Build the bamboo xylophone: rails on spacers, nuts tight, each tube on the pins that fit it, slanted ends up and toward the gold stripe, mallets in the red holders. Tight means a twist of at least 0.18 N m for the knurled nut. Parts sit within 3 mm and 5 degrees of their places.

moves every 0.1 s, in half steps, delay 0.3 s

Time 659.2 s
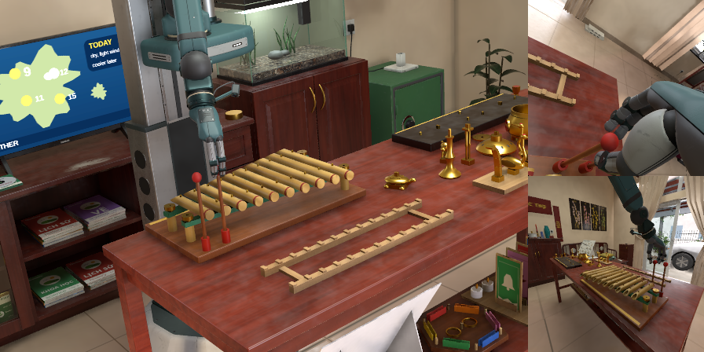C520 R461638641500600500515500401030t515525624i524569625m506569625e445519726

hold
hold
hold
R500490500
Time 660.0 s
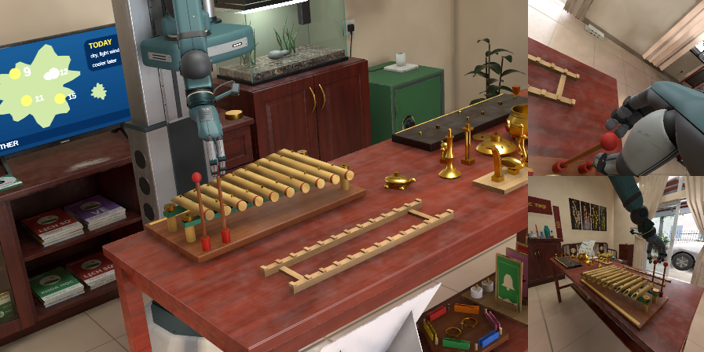C520 R461636641500600500515500401031t515524624i524570625m506571625e445517727

R488448571t500472500i500525500m500528500
R485464595m500522500
R482480605t500487500i500512500
R482490609i500505500
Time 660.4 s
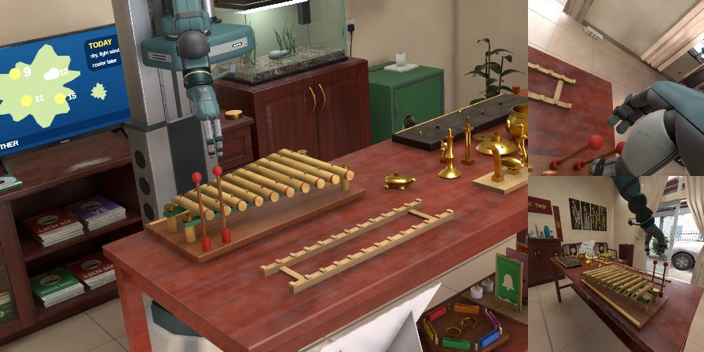C520 R460624648500600500515500401065t515507625i524587626m506588625e444506735

R482492609500502500500
R482490609
R482490607
R485492593
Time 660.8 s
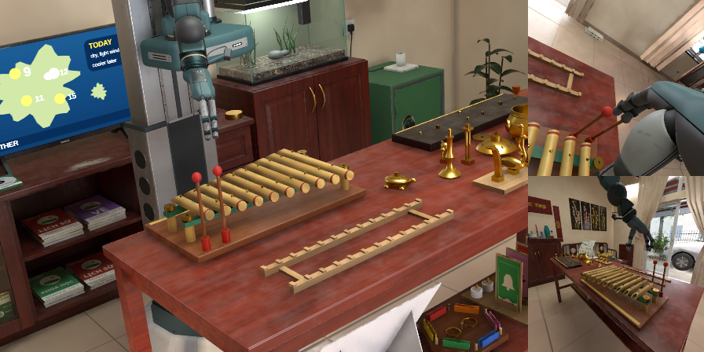C520 R456621670500600499514499401090t515494624i524599626m506599625e442495747

R488494577
R491496554
R494498534
hold
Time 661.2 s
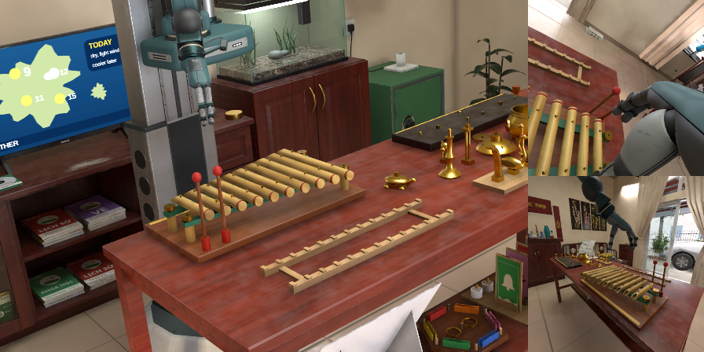C520 R453619690500600499514499401090t515494625i524599626m506599625e440488758

hold
R500500500
hold
hold
